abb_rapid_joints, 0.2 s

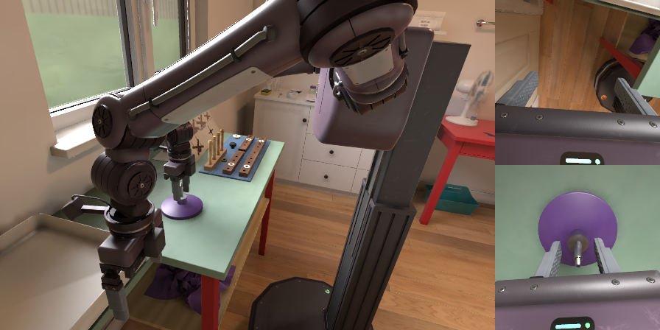R joints 76 -2 -98 55 -76 -7 156, 515 41 60, 0 0 -100, -16 -99 0, 46. L joints -37 118 8 100 -55 16 117, 423 463 155, 0 0 -100, 0 -100 0, 110. Torso joints 769. Base. Camera 212 782 568, 11 -89 -45, -98 -16 7
T_ROB_R: MoveAbsJ [76.2,-2.4,-97.8,54.9,-76.1,-7.3,156.5], vmax, fine, tool0;
T_ROB_R: g_MoveTo 46.1;
T_ROB_L: MoveAbsJ [-37.3,117.9,8.4,100.0,-54.6,16.2,116.6], vmax, fine, tool0;
T_ROB_L: g_MoveTo 110.0;
Set_torso [768.9];
Set_base [0.0,0.0,0.0];

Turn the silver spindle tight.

T_ROB_R: MoveAbsJ [75.4,-3.2,-100.4,53.3,-73.5,-6.2,146.7], vmax, fine, tool0;
Set_base [-0.1,0.0,0.0];
